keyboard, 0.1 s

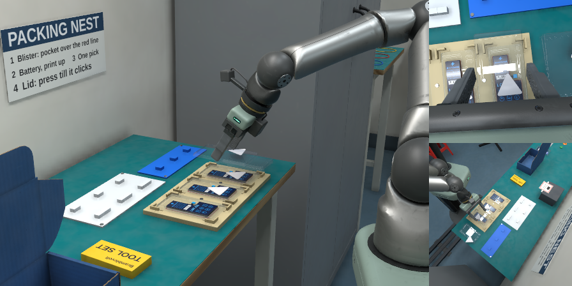R 29 449 1207, -44 86 24, 47 -1 88, 72. Camera 527, 0 34 94, 100 -1 0

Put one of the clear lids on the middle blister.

> a9 f5 s20 x4
